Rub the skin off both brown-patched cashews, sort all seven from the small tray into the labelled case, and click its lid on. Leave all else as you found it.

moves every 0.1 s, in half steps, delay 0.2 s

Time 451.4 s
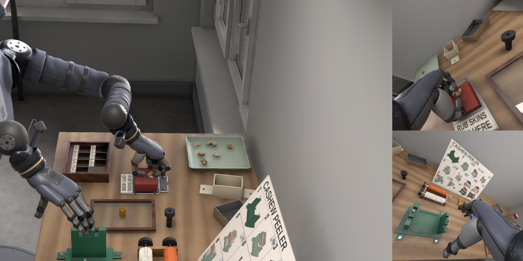C530 R446725529500600500597500477096t515488623i521606624m504606625r487607622l472604602e362725516 L488771640500600500400500492015t517474606i517432608m507457571r490459561l478460555e455741717

L476448498r500500502
L444446494e514452493
L433456495r500501501e515438497
L443466499r500501501e511446496
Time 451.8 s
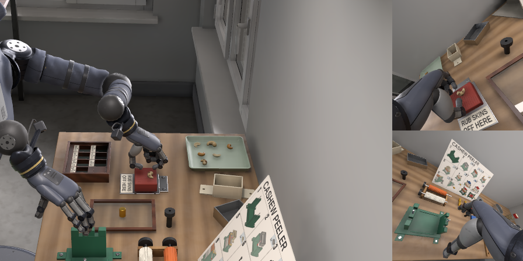C530 R446725529500600500597500477096t515488623i521606624m504606625r487607622l472604602e362725516 L484764639500600500400500492014t517474606i517432608m507457574r490459565l479461560e456739716

L463482500m500500501e507464495
hold
hold
hold
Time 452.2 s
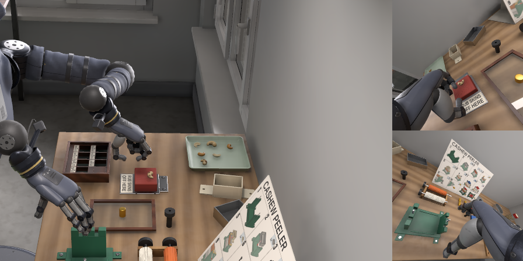C530 R446725529500600500597500477096t515488623i521606624m504606625r487607622l472604602e361725516 L473758639501600500400501492014t517474606i517432608m507457574r490460566l479461560e458728715

L500498500
hold
hold
hold
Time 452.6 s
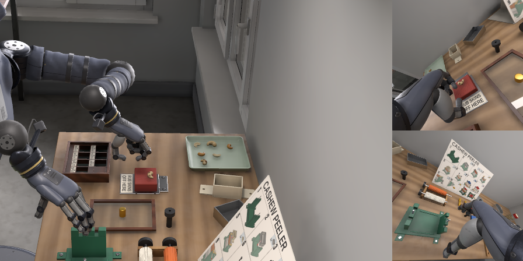C530 R446725529500600500597500477096t515488623i521606624m504606625r487607622l472604602e362725516 L474758639500600500400500492014t517474606i517432608m507457574r490460566l479461560e458728715

Lt504498502i500497502m500500501
Lt525486503i499483509m499501515r500501505l500500501
Lt543467496i501456508m497471545r498491535l500500514
Lt543451482i506438492m497418543r493449553l492479539
Lt521445470i510447480m499399511r493405529l483436536
Lt495452469m501427484r495414498l479423511
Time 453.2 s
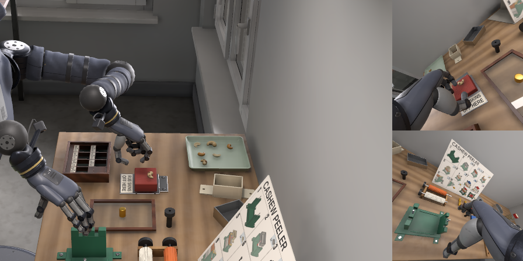C530 R446725529500600500597500477096t515488623i521606624m504606625r487607622l472604602e362725516 L474758639500600500400500492013t543460610i516411618m505454597r490461578l479462564e458728715

Lt487472481i505490491m501471483r499453482l488446489
Lt489489494i502497496m500490491r500485489l498480487
Lt494498501m500494493r500493494l502494494
L497508503501502496500t497499501i500499499m500495495r500494494l501494493
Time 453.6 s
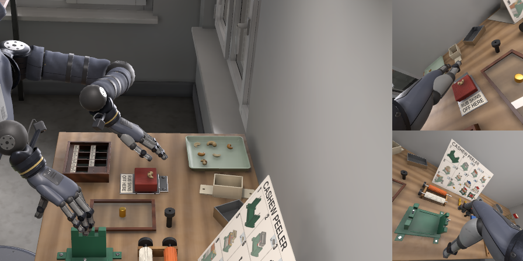C530 R446725529500600500597500477096t515488623i521606624m504606625r487607622l472604602e362725516 L474758639500600500400500492028t561398574i526358599m504353609r483364606l459386595e458728715

L493524508502508486500l500495495e500488518
L491546516501516474500e495496533
L490564523500522463500t501500500e491516545
L489574525497524461500e486528546
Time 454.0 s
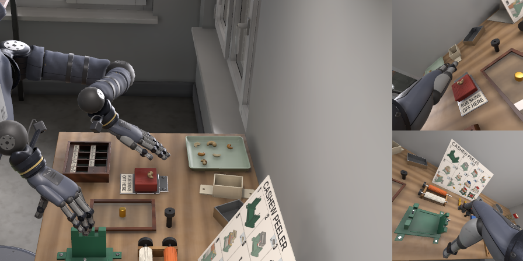C530 R446725529500600500597500477096t515488623i521606624m504606625r487607622l472604602e362725516 L473760639505600500400505495030t556396575i527356596m504346602r483356598l460378586e458727717

L492566519496522465500t501500500
L494554513497516473500t499500500
L496542507499510483500t499500500
L499532504499506492500t499500500
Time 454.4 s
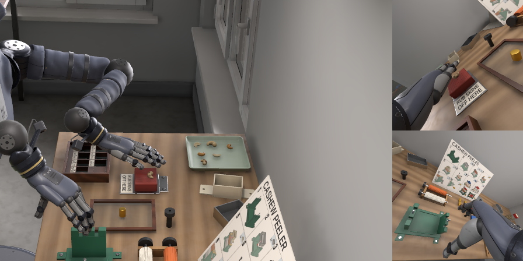C530 R446725529500600500597500477096t515488623i521606624m504606625r487607622l472604602e362725516 L472775644533594496406533512030t557397575i527356597m504346602r483356598l460377585e455733727

L502526501
L502518501
L500508500
L497502500
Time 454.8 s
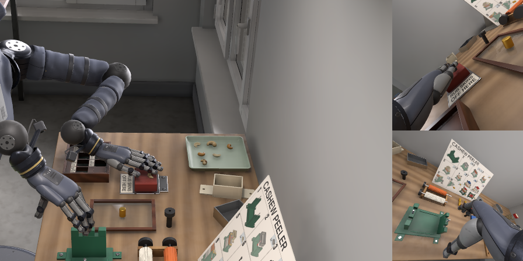C530 R446725529500600500597500477096t515488623i521606624m504606625r487607622l472604602e362725516 L472781645538592494409539515030t555396575i527356597m504346602r483356598l460377585e454736729

L494500500
L490500502
L487498502
L486498501
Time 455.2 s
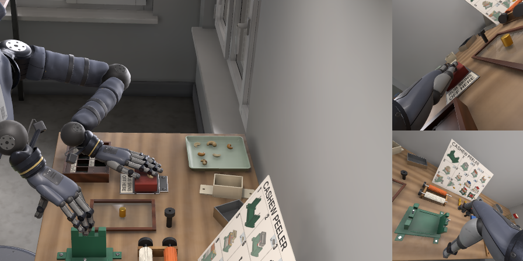C530 R446725529500600500597500477096t515488623i521606624m504606625r487607622l472604602e362725516 L472782645538592494409539515030t555396575i527356596m504346602r483356598l460377585e454737728

L486496501i500501501
L483496501
L483498501e502498494
L483500501i500502502e502498494
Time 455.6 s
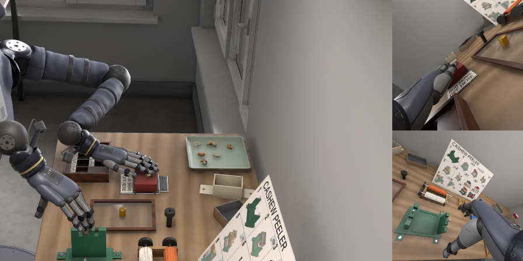C530 R446725529500600500597500477096t515488623i521606624m504606625r487607622l472604602e362725516 L469782645538592494409539515031t555396575i527356596m504346602r483356598l460377585e454737728

L483500501500500500500
L485502503
L486504501
L489494501
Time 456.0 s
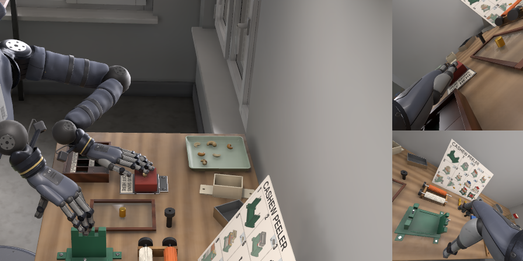C530 R446725529500600500597500477096t515488623i521606624m504606625r487607622l472604602e361725516 L465781645539592494409539515030t555396575i527356596m504346602r483356598l460377585e454738727

L494476500500500503500
L504456498501498511500i500502503
L511440494505496522500i500499500e511462499
L515430489507496535500i500499499e514448493
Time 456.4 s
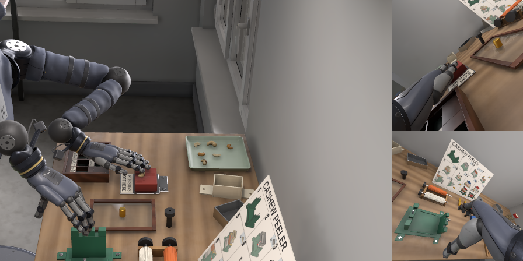C530 R446725529500600500597500477096t515488623i521606624m504606625r487607622l472604602e361725516 L463779646538592494409539515030t555396575i527357597m504346602r483356598l460377585e454738726

L520422486508494543500e513446490
L517428486506494542500e512446489
L512446489504496532500i500501500e509444492
L507468495501498520500i500501500e504460498
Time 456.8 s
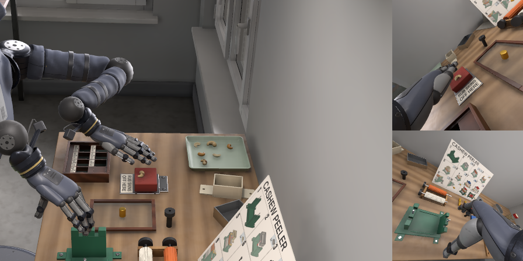C530 R446725529500600500597500477096t515488623i521606624m504606625r487607622l472604602e362725516 L465765644516599499402516513029t555396575i527358599m504346602r483356598l460377585e457728725

L503486500i500497496
L500498500
hold
hold
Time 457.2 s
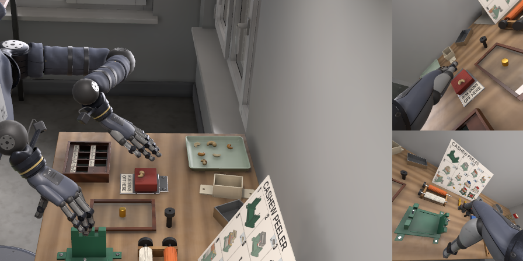C530 R446725529500600500597500477096t515488623i521606624m504606625r487607622l472604602e361725516 L467757642499600500401499511027t555396575i526362603m504346602r483356598l460377585e458720724

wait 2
Lt511507504i499501501m500506506r500501501
Lt523532520i494513511m499544524r500519514l501508507
Lt513562538i491526518m500590510r504571520l506543519
Lt479584544i492528517m502594470r507597486l515575500
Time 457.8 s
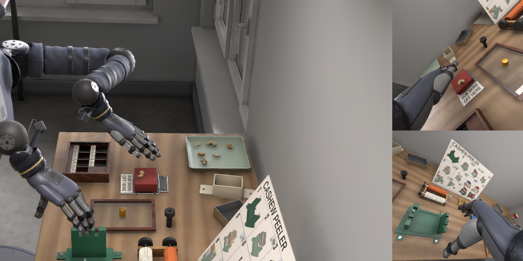C530 R446725529500600500597500477096t515488623i521606624m504606625r487607622l472604602e361725516 L466758642500600500401500511029t558398575i526360602m504348604r483356598l460377585e458720724

Lt441584529i495518509m503559452r506575451l516568470
Lt451553511l504538458
Lt468527499r501504478l506508473
Lt488510497m500500494r500500494l504500491
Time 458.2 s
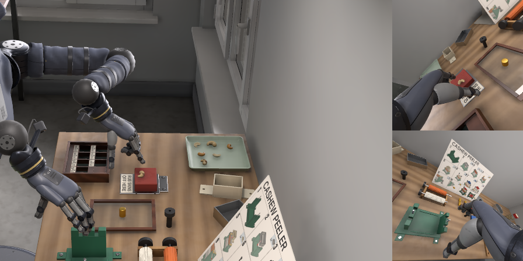C530 R446725529500600500597500477096t515488623i521606624m504606625r487607622l472604602e361725516 L466758642500600500401500511047t548485625i516392623m505453589r489456589l472453587e458720724

L502500501t494497500i500504501l502499497
L511502502498500496500t498486501i500512502l501500499
L523504501499500492500i500516498
L531508500499500489500i500513494
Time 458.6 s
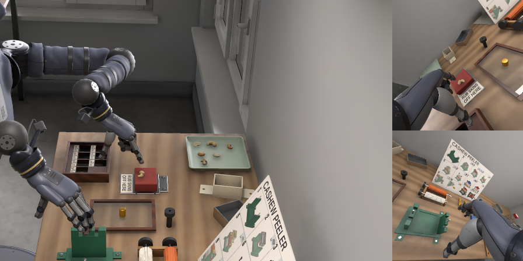C530 R446725529500600500597500477096t515488623i521606624m504606625r487607622l472604602e361725516 L467758642500600500401500511069t516510623i515396624m506456575r490460566l478461560e458720724

L534508500499500489500i500513485
L534508500499500489500t500500497i501512485
L534506500498500487500t500495493i501511490
L531506500498502487500t500489485i501510497
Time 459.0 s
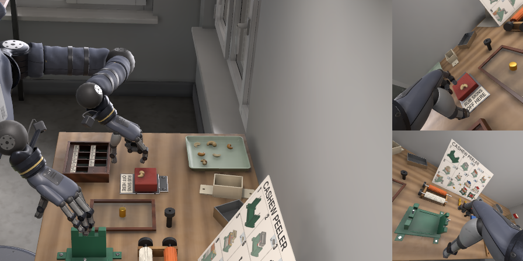C530 R446725529500600500597500477096t515488623i521606624m504606625r487607622l472604602e361725516 L473759642507600499401507511045t515496625i515416617m506456574r490460566l478461560e457721725

L527506502498500490500t500490484i501505499
L523506501499500492500t501491489i501505500
L518504500500500494500t501491495
L514502499500500494500t501490498i500503500
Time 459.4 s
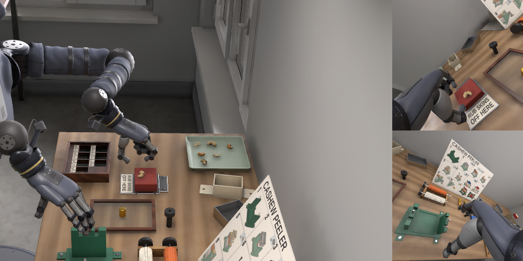C530 R446725529500600500597500477096t515488623i521606624m504606625r487607622l472604602e361725516 L480760643515599498402515511027t516485611i517430608m506456574r490460566l478461560e457722727

L508502499t500498499i500504499m500500499r500500499l501500499e500496503
Li500501500m500501500r501500500l501500500e500496500
L502498501t500498500m500500501
Lm500500501
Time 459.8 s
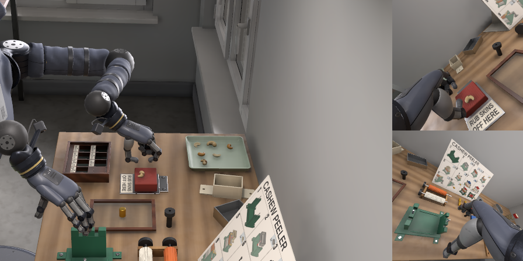C530 R446725529500600500597500477096t515488623i521606624m504606625r487607622l472604602e361725516 L483761642519598498402519511016t517476606i517434607m506456574r490460566l479461560e457722727

L500500500t500498500i500501500
Lt501496499i501506498m500500498r499499498l500500498
Lt501499500i500499500m500500499r499500500l499500500
Lm500500501l500500501
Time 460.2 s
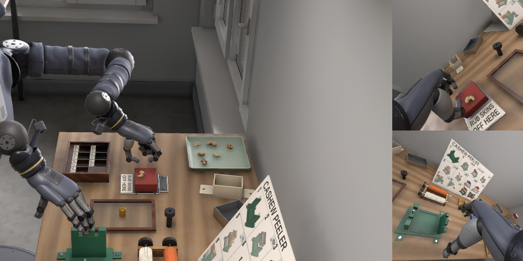C530 R446725529500600500597500477096t515488623i521606624m504606625r487607622l472604602e361725516 L483761643519598498402519511014t517474606i517433608m506457574r491460566l479461560e457722727

Lt500501501i499497501m500500501r500500501l500500501
L498502499
L498516490
L497532485
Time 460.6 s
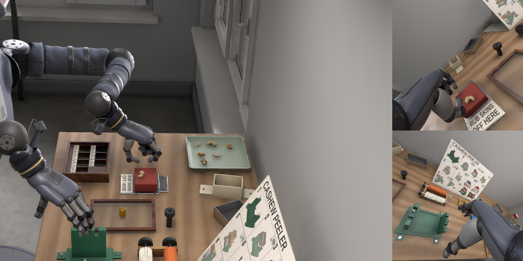C530 R446725529500600500597500477096t515488623i521606624m504606625r487607622l472604602e361725516 L483761643519598498402519511013t518473606i517433608m506457574r490460566l479461560e457722727

L498536487
L498532493
L498526496
L498524499e500506497
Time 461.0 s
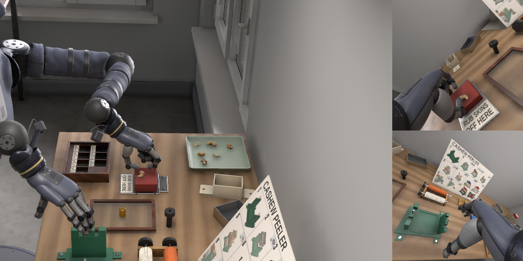C530 R446725529500600500597500477096t515488623i521606624m504606625r487607622l472604602e361725516 L483767640519598498402519511013t517473607i517433608m506457574r490460566l478461560e457726725

L499514502
hold
hold
hold
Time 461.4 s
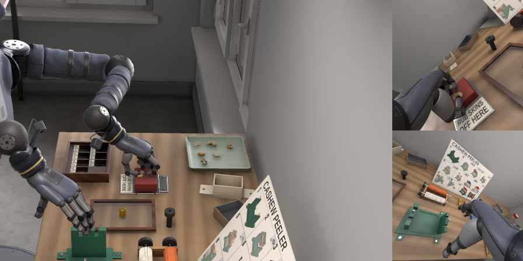C530 R446725529500600500597500477096t515488623i521606624m504606625r487607622l472604602e361725516 L483771640519598498402519511013t517473606i517433608m506457574r490460566l478461560e457727724

Lt500495500i501505500
hold
Li501505500
Li500505500
Li500505500
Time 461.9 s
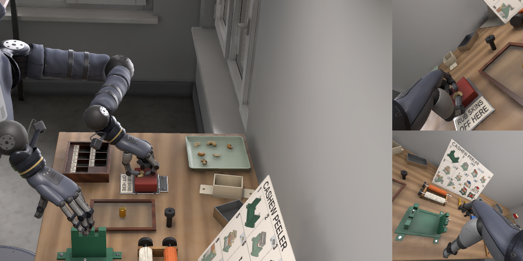C530 R446725529500600500597500477096t515488623i521606624m504606625r487607622l472604602e361725516 L483771640519598498402519511007t518469606i518437608m506457574r490460566l478461560e457727724

Lt500498500i500505500
Lt500497501i501505500
Lt500501500i500501499
Lt500499499i500503498m500500499r500500499l501500499
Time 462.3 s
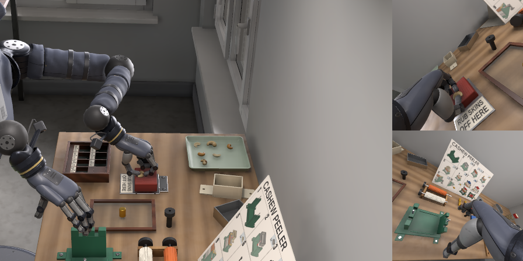C530 R446725529500600500597500477096t515488623i521606624m504606625r487607622l472604602e361725516 L483771640519598498402519511003t518467606i518442608m506457574r490460566l478461560e457727724

Lt501496497i501505496m500500497r500500497l501500497
Lt501494497m500500497
Lm500500497r500500497l501500497
Lt500494498i501506498m500500497r500500497l501500497
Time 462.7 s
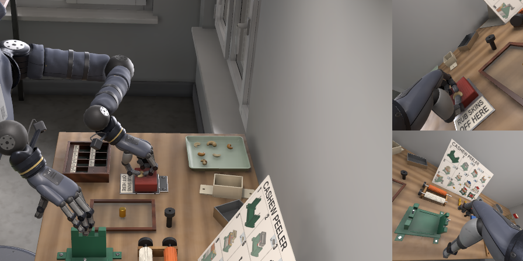C530 R446725529500600500597500477096t515488623i521606624m504606625r487607622l472604602e361725516 L483771640519598498402519511001t518466606i519444607m506457571r490460564l479461557e457727725

Lm500500497
Lm500500497r500500497l500500498
hold
Lm500500497r500499497l500499498
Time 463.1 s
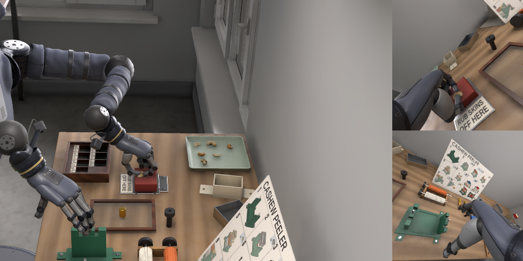C530 R446725529500600500597500477096t515488623i521606624m504606625r487607622l472604602e361725516 L483771640519598498402519511001t518466606i519444608m506457568r490460561l479461555e457727725

L500494503502498501500
L499484504507494504500m500500497l500499498
L497482513515488510500
L492490522526482519500m500499498r499499499l500499499
L489496528530478523500e508474460
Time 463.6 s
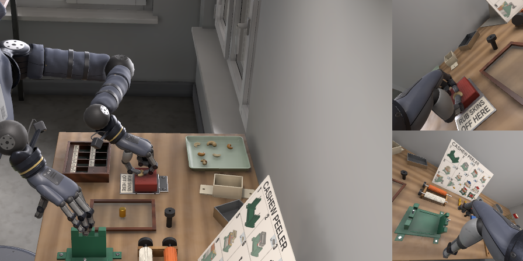C530 R446725529500600500597500477096t515488623i521606624m504606625r487607622l472604602e361725516 L483770640518598501402517509001t517466606i519444608m506456564r490459558l479460552e457726723

L491500526530478523500e508462460
Re498498499 L493502520523482517500t501494497m500499500r500499499l500499499e503466469
L495506512513490509500e503476481
L498512506506496505500e501488490
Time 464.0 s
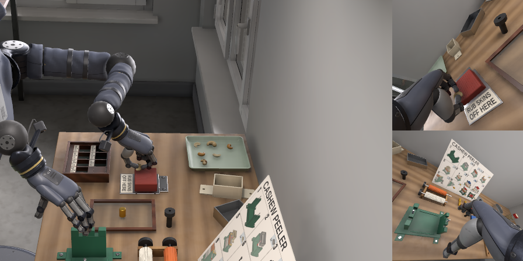C530 R446725529500600500597500477096t515488623i521606624m504606625r487607622l472604602e362726516 L480769646501598521400501497001t517466606i519444608m506456563r490459557l478459551e459720716

L499516502e501490496
L500512500e500492497
hold
hold
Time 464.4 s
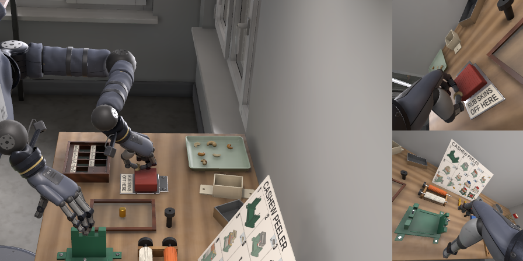C530 R446725529500600500597500477096t515488623i521606624m504606625r487607622l472604602e361725516 L479771648495596527400497492002t518466606i519444608m506455563r490458556l478458551e459717714

hold
hold
L519504503504500501500e500486494
L537504503507500501500e500472487
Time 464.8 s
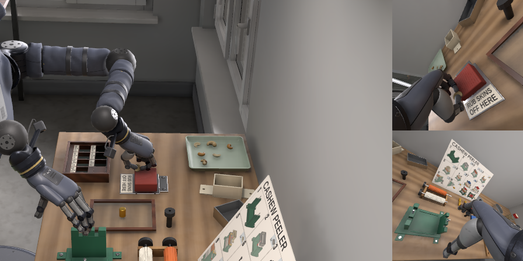C530 R446725529500600500597500477096t515488623i521606624m504606625r487607622l472604602e361725516 L479771648495596527400497492001t518465606i519444608m506455563r490458556l478458551e459716714

L547504504508500499500e500478484
L541504504507500501500i501507497r500499500e500494487
L511504502507500501500e500498484
L477504499508500499500e500496484
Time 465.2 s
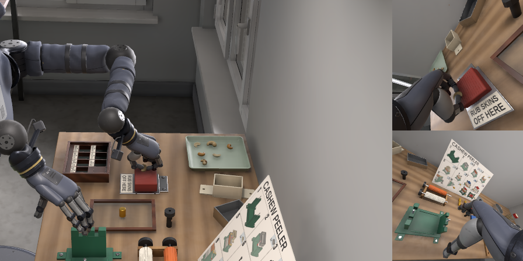C530 R446725529500600500597500477096t515488623i521606624m504606625r487607622l472604602e361724516 L485771649494595531400497492001t517466606i519444608m506455563r490458556l478458551e459712712

L457504498508500499500e500488479
L456504496509500502500e498476477
L486506498509500502500e497468476
L521504500509500502500e496468480
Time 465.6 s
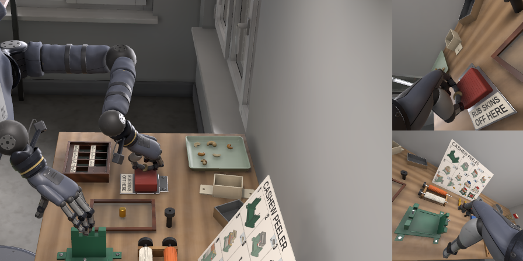C530 R446725529500600500597500477096t515488623i521606624m504606625r487607622l472604602e361725516 L482771649494593537400497491001t518465606i519444608m506455563r490457556l478458550e459709708

L543504502507500501500e497482485
L541504504508500499500
L511504502508502499500
L477506499509502502500
